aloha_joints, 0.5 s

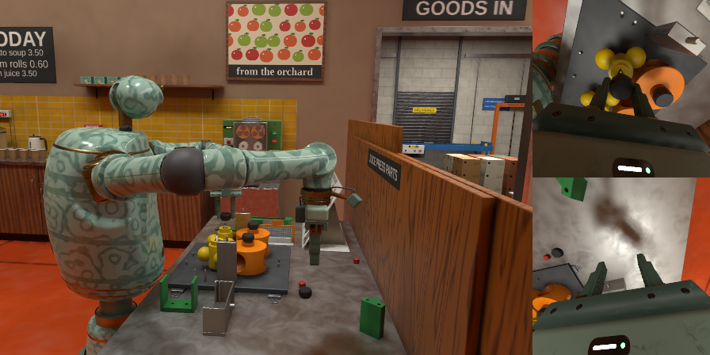R joints 113 56 -108 80 -115 109 2, 521 -405 1100, 0 -1 -100, -25 -97 1, 54. L joints 94 45 -89 128 -127 111 137, 359 160 1043, 0 1 -100, 100 0 0, 38. Torso joints 374. Base. Camera 266 -1201 1418, 17 97 -17, 98 -17 2
[1.644, 0.781, -1.555, 2.230, -2.208, 1.936, 2.387, 0.35, 1.980, 0.980, -1.878, 1.399, -2.014, 1.903, 0.036, 0.49, 0.374, 0.000, 0.000, 0.000]

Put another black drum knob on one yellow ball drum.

[1.587, 0.788, -1.590, 2.233, -2.260, 1.888, 2.391, 0.26, 1.980, 0.980, -1.878, 1.399, -2.014, 1.903, 0.036, 0.49, 0.374, 0.000, 0.000, 0.000]
